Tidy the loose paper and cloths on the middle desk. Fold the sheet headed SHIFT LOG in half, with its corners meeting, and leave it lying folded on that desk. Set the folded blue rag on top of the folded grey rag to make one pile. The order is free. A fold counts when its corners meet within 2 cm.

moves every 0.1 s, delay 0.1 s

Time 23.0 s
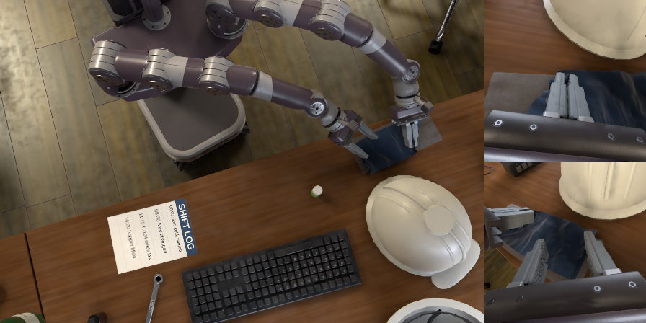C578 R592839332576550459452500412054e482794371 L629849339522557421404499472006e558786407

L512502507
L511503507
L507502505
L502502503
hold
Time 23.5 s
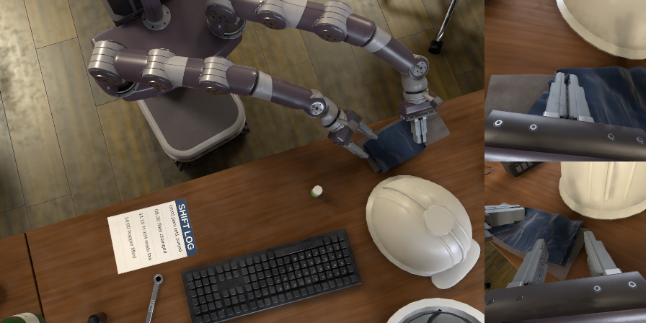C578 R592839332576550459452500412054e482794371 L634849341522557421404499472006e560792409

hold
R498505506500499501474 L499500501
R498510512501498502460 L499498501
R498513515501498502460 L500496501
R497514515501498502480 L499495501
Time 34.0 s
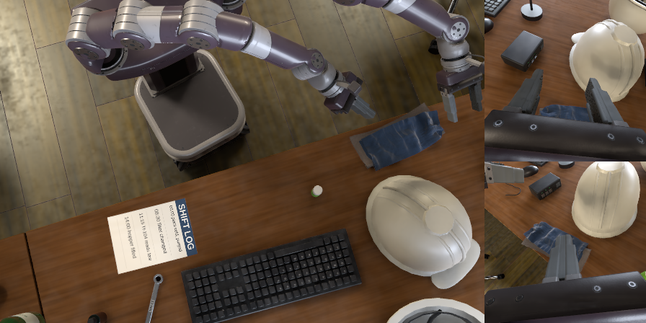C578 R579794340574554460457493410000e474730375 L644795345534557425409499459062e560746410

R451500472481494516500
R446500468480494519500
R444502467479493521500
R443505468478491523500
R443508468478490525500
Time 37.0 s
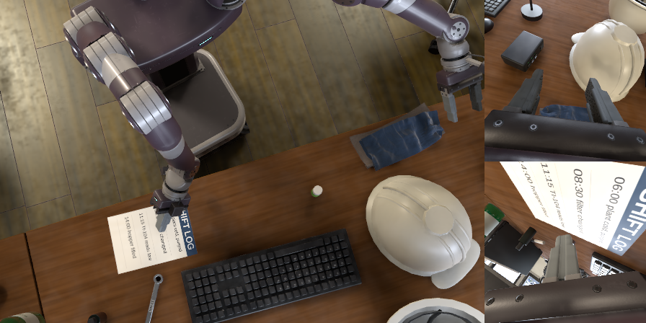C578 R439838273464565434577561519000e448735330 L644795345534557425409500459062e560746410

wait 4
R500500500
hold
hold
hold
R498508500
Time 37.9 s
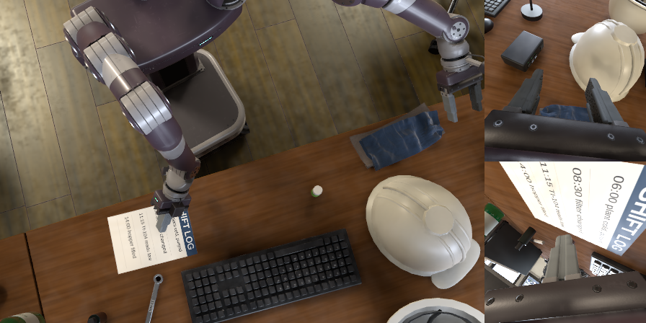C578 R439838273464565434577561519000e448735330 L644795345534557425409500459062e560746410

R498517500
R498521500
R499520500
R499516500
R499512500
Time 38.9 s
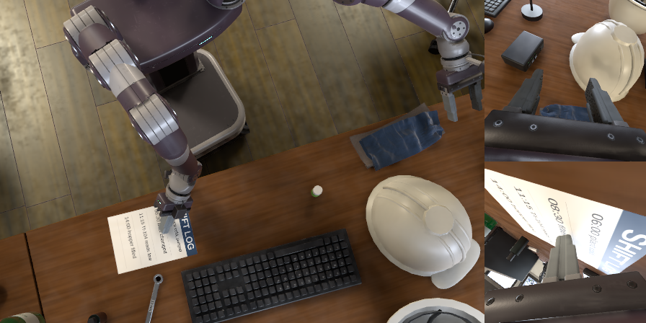C578 R439850273463565433577562518000e450746326 L644795345534557425409500459062e560746410

R504503508501497500500 L498499499
R510502515501495500500
R514502522501493499500
R516502525501492499500
R517502527501491499500
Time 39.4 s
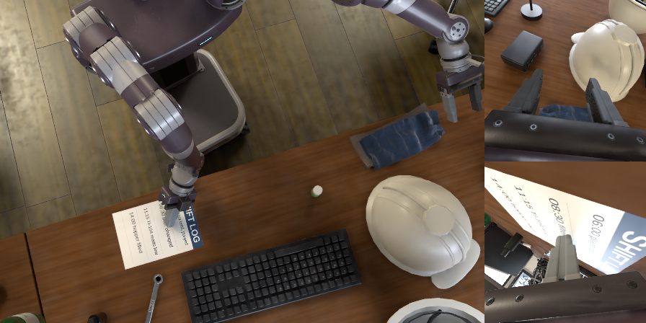C578 R445850280469565430575562525000e454745331 L644795345534557425409500459062e560746410

R518502526501491500500
R518502526501491500500
R518502526501492500500
R517501526501492499500
R517501526501492499500
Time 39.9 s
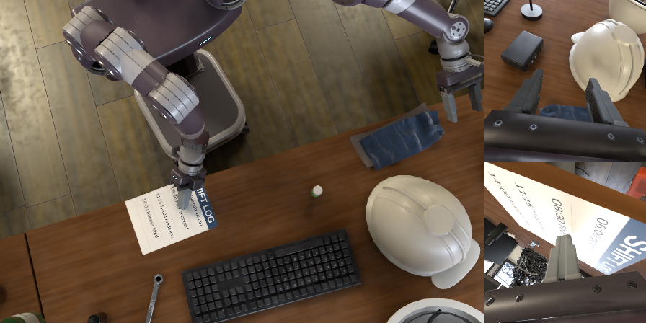C578 R455850292480565426570562535000e462744340 L644795345534557425409500459062e560746410

R514502522501492500500
R511502517501494500500
R506501510
hold
hold
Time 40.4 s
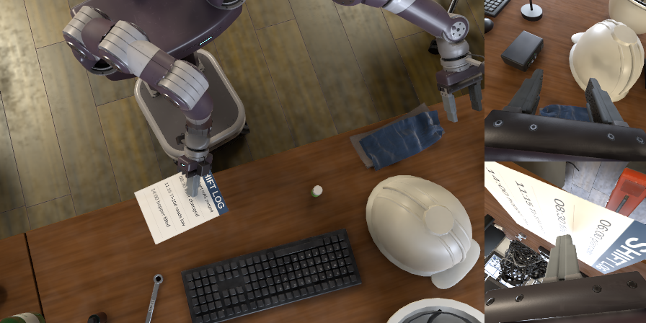C578 R460850299486565425567562541000e466744345 L644795345534557425409500459062e560746410

hold
R499491501
R500482503500500500510
R504480514498501503509
R509485527496503507517
R515491538495505510500
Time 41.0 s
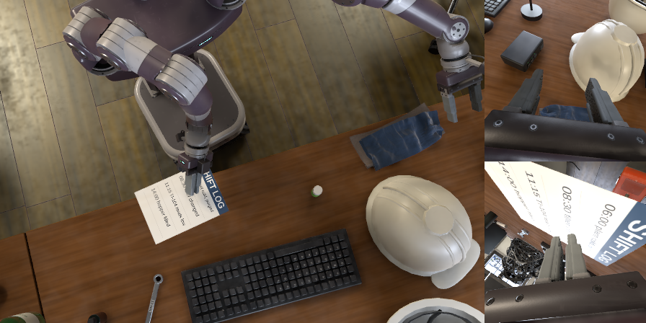C578 R461844303483564425565564540008e468739352 L643795344534557425409500459062e560746410

R518496544494507511511
R517500547493507512500
R516503546494507512516
R511514534496505509500
R506525521498503505510
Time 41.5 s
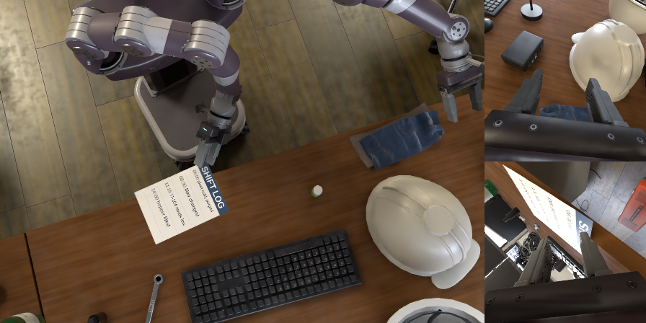C578 R471843325464550421555580526044e481749375 L644795345534557425409500459062e560746410

R500529506499501502500
R496525496
R492515487
R490506483
R491500482
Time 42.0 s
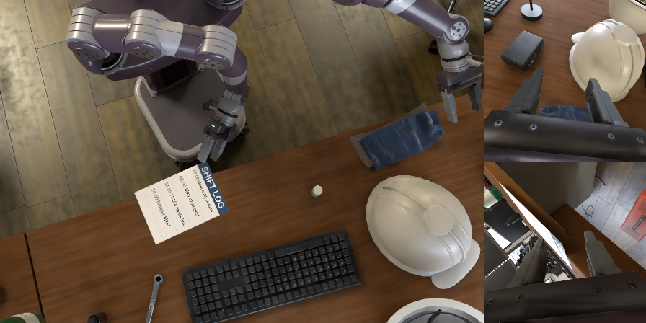C578 R470855324461548421552582523054e482760372 L644795345534557425409500459062e560746410

R492499484500500500480
R494498491
R497497497500500500463
R498496500
R499495500500500499492
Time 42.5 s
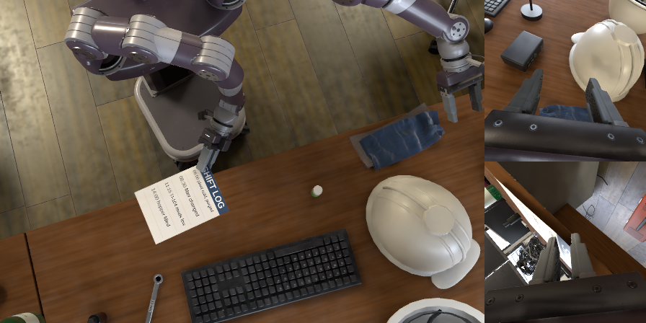C578 R467854319461548421552582524015e481759368 L644795345534557425409500459062e560746410

R499494500502500495492
R499494500503500492495
R497495500503500494500
R497496500
hold
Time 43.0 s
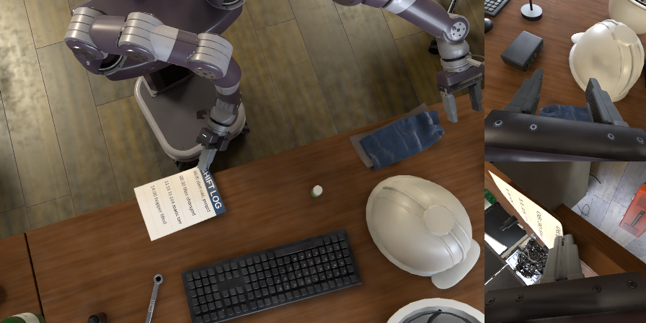C578 R467852319465554423559576526002e479753367 L644795345534557425409500459062e560746410

hold
hold
R499499500
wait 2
R499498500501500496500 L485499497500503500500
R498496500503500493500 L470499493500506500500
R497494499505500488500 L455498489500508500500
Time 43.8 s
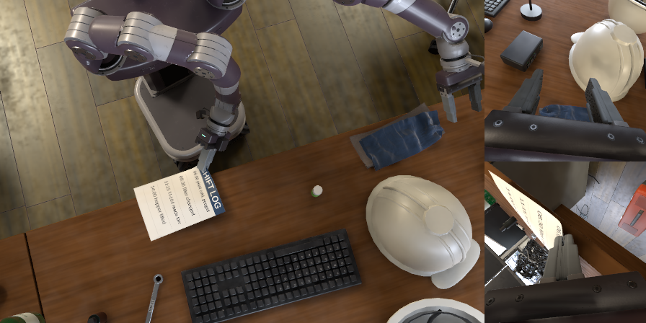C578 R467851318467555424561574527002e478750366 L640795344532557424408500461062e558741409

R497493499507500485500 L445498486500510500500
R496491499508500483500 L438498484501511500500
R495489499508500483500 L436499483501512500500
R495488498508500482500e483471482 L436499484500513500500e488485495
R494487497508500482500 L436500484500513501500e479480493
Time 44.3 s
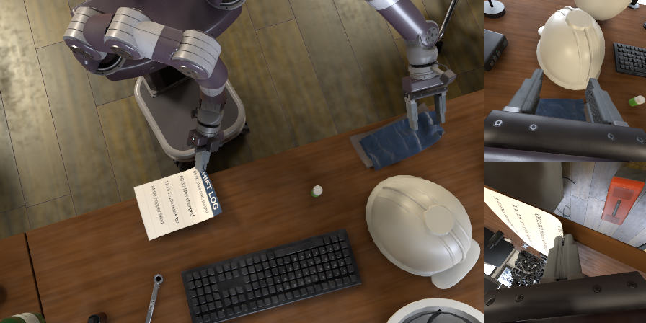C578 R466847318484571431578551535002e470736359 L612795336518557420402501478062e547724407

R492487497508500482500 L435500484500514501500
R492487496508500482500 L435498483500515500500
R492488496508500483500 L434500484500515500500
R492488496508500483500 L435499484500515501500
R492490497508500482500 L435501484501516501500
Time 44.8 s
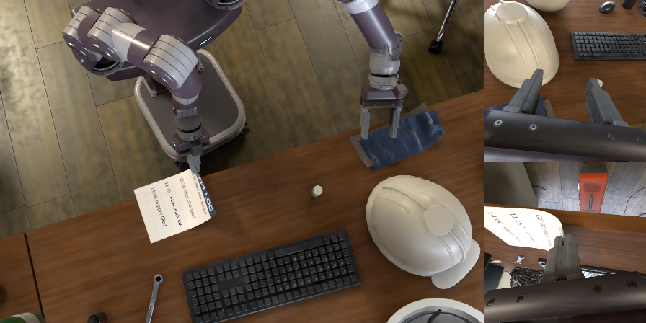C578 R462841316508581442590519540002e457724349 L580795328499557418400501501062e536715403

R492492497508500482500 L435503483500517501500
R493493497508499482500 L436506484500517500500
R494494497508499482500 L436509484500517500500
R495495498508500482500 L437511484500517500500
R495496498509500482500 L437514484500517501500
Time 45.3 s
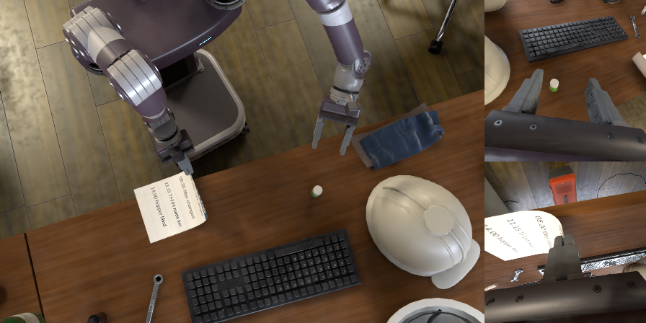C578 R459837315534582454590485540002e440721337 L548798320476558422404501529062e527713396

R495496498508499482500 L438516484500517501500
R495497498508499482500 L439517484500517501500
R495498498508499482500 L440518484500517500500
R495499498508500482500 L441519485500516500500
R494500499508500482500 L440519485500516501500
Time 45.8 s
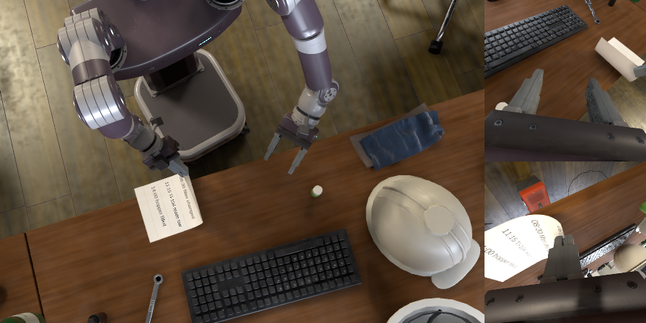C578 R456836313559573465580452535002e422726326 L517807312455558432417500556062e519719384

R494501499508499482500 L441518485500515501500
R493502498508499482500 L440519486500515500500
R491502497508500482500 L441519486499515500500
R490502496507500482500 L442519486499514500500
R488503496507500483500 L441519485500513501500
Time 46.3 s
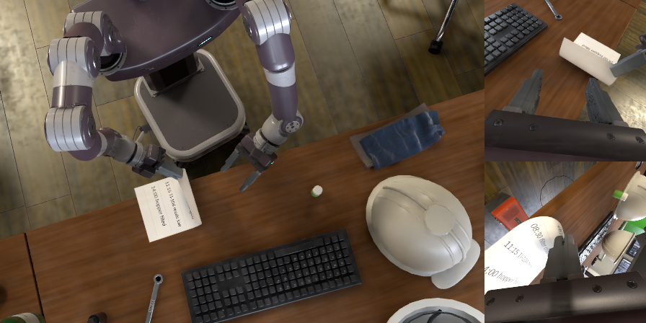C578 R452837312580555474560424526002e404739316 L487817304438558446434500576062e507728371

R483504494506500487500 L443518485500512501500
R477506492504500490500 L442518486500512500500
R473507489502500494500 L445518487499511500500
R471508488501500496500 L448517488499510500500
R471509487500500500500 L460513491500509501500
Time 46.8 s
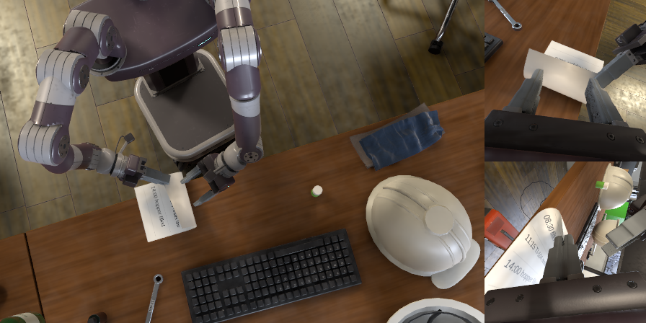C578 R441840307589540478544413520002e386749315 L457827296429558461452500588062e493741362

R472511487499500502500 L472508494500507501500
R475511489498500505500 L486504497500504500500
R480509491498500506500 L495501500
R488505496
R496501499499500502500
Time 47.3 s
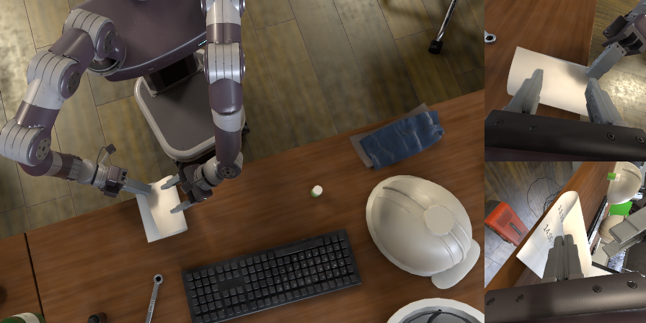C578 R428846301587544478549415522002e378751316 L447831294426558467459499591062e489746359

hold
R501499501
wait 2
R501499502 L501499501
R502499502 L503500502
R502498502
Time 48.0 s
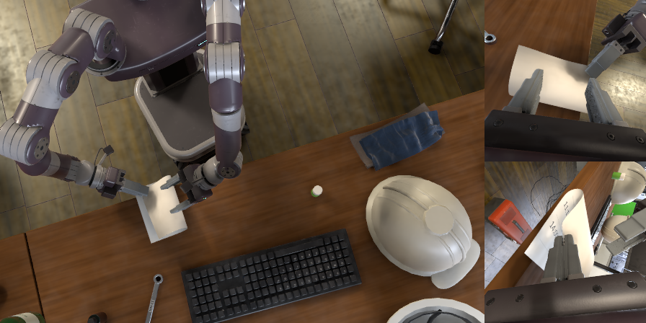C578 R428846301586545477550416522002e378751316 L447831293426558467459500591062e489746359

R502498502
hold
L500499501
R499499501
R495500499500501501500
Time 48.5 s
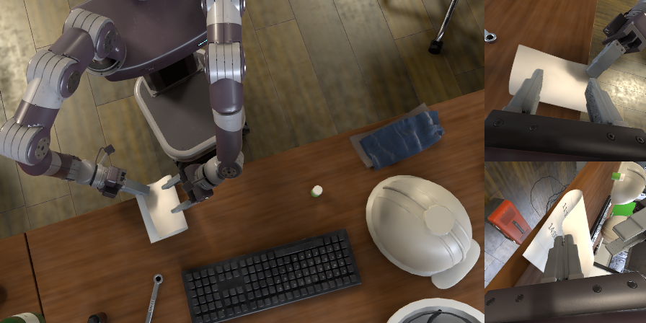C578 R428846301586545477550416522002e379751316 L448831294426558467459500591062e489746359

R490501498500502501500
R488501498499502501500
R488501498499502501500
R489501498499503502500
R490501498
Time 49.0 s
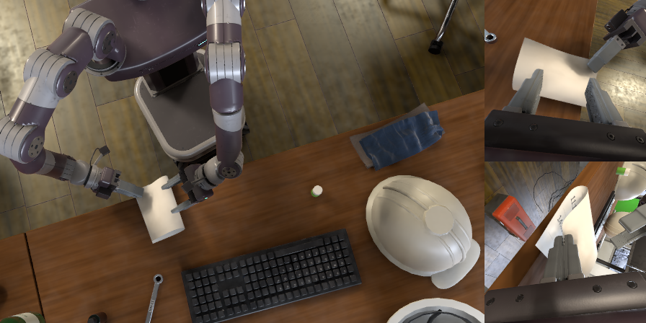C578 R422847300584547474552417521002e374751318 L448831294426558467459500591062e489746359

R494500500
hold
R500499501
hold
L499500500499501500510
R501500501499500501500 L495506496
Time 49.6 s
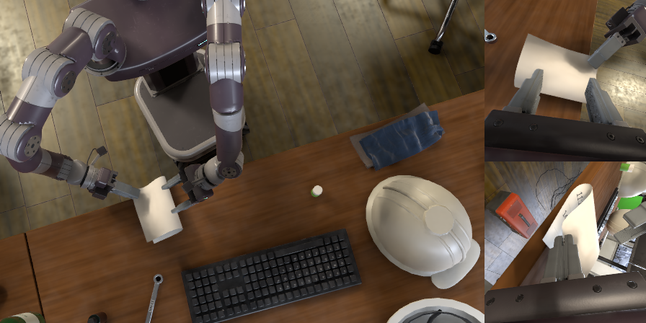C578 R421847299584547473553418521002e373751318 L448831293425558467460500591071e489747359

R501500501499500502500 L491512492500502500506
R501501501499500502500 L492517492
R501501502499499502500 L495520495500501501500
R501501502499499503500 L498522499
R501501502499499503500 L501522502
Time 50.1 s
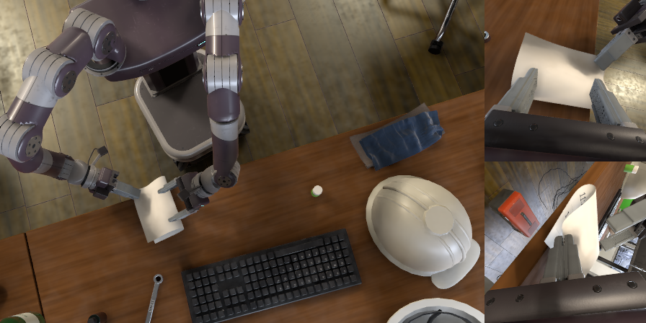C578 R421848299582550473556420523002e374751318 L444841290424558469462499592077e488758357

R501501502499499503500 L504520503
L507517504
R500500501499500502500 L509514505
R500500501499500502500 L510510505
L508509504
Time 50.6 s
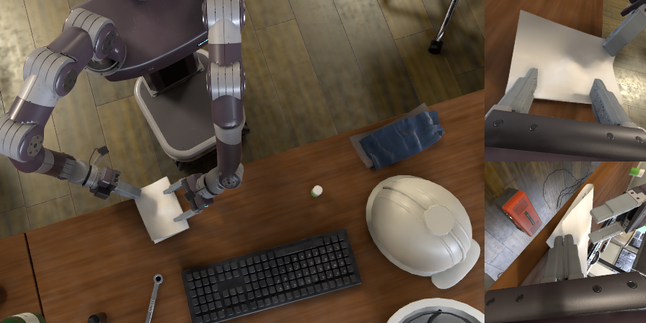C578 R421849299580553473559423524002e375750318 L448849291424557469462499592077e490765356

L505508503
hold
L502504503500500499500
hold
hold
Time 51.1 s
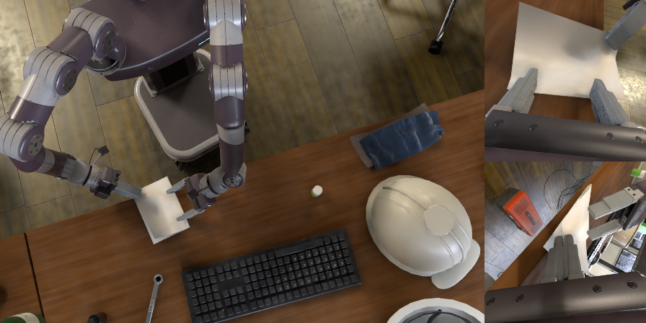C578 R421849300580553473559423525002e376750318 L449850291424557469462500593077e491767356

R500498501500500500511
R500497501500500500520
R499497501
R496497502 L501504502
R490496504
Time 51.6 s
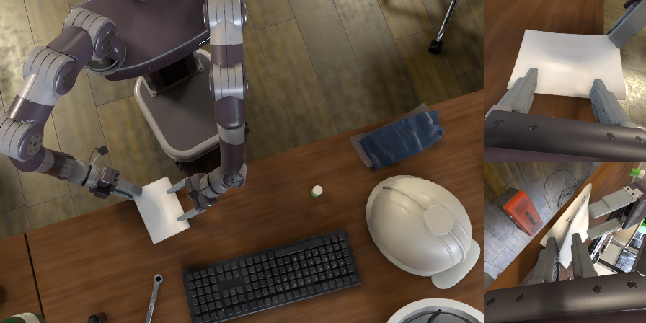C578 R420848300580553473559423525022e375749318 L449850291424556469462500592077e491767356

R483495507
R479493508
R478489509500500500514
R481478509
R484469509500500500518 L501503501
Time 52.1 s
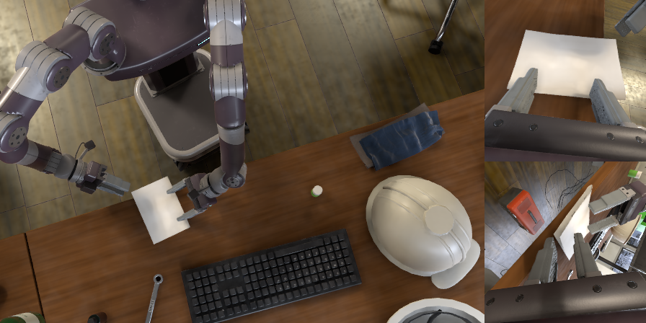C578 R410843304580553473559423524036e366744324 L449850291424557469462500592077e491767356

R487465509 L503503495
R491470508 L505503488
R495482505 L506503483
L506503482
L506503483
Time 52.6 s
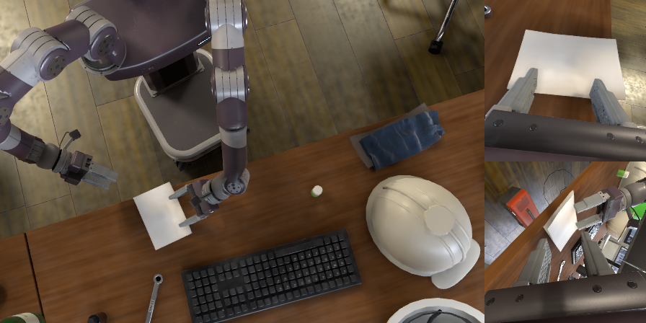C578 R406832307580553473559423524045e364733330 L451851285424557469462500593077e492774356

R501499500 L505502486
L503495491
L502486497
L504476503
Re500500501 L508470510e505455496
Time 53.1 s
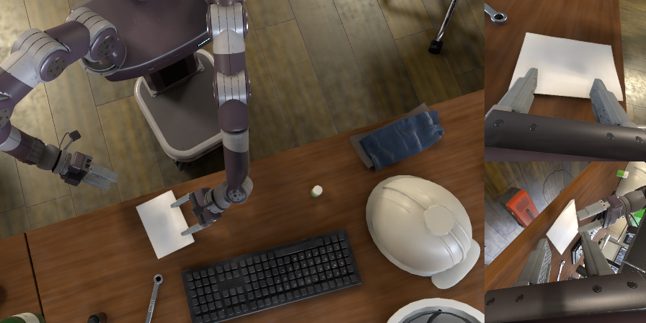C578 R406832306580553473559423524045e365733330 L453846281424557469462500592077e493773356

L514467517
L519465523
L519469523
L516474519
L509483512
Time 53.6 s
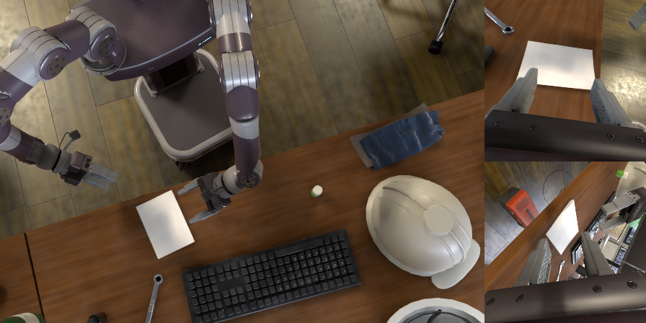C578 R406832307580553473559423524045e365733330 L461831290425557468461500592077e498749358

hold
hold
hold
L500499502500500500500
hold
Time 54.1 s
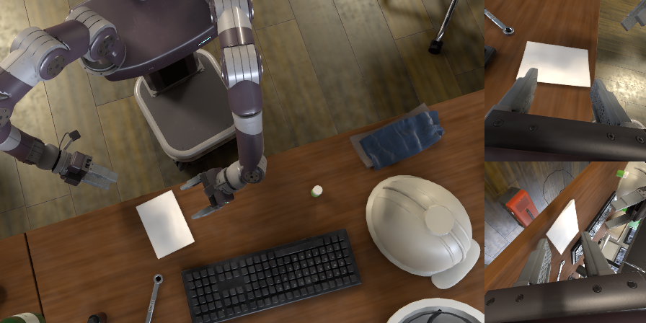C578 R406832307580553473559423524045e365733330 L462829291424558469462500592077e498747358

hold
hold
L501499501
hold
hold
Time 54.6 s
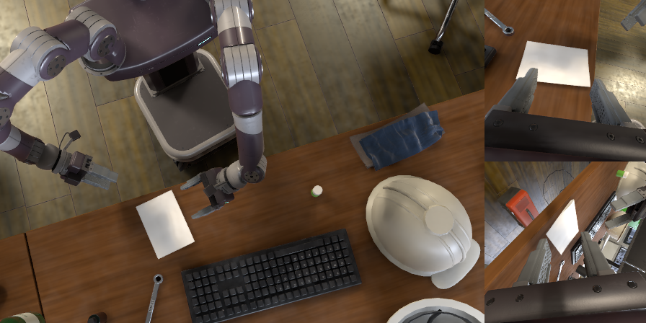C578 R406832307580553473559423524045e365733330 L462829291425558469462500592077e498747358

hold
hold
hold
hold
hold
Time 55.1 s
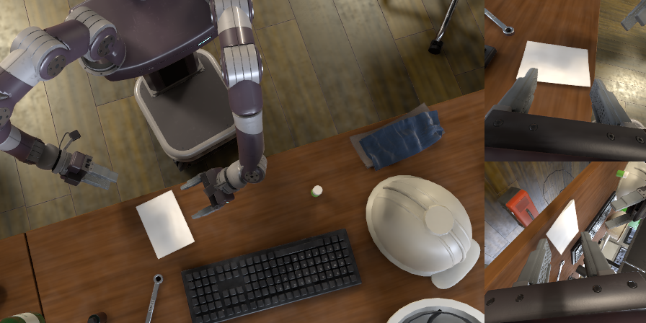C578 R406832307580553473559423524045e365733330 L462829291425558469462500592077e498747358

done
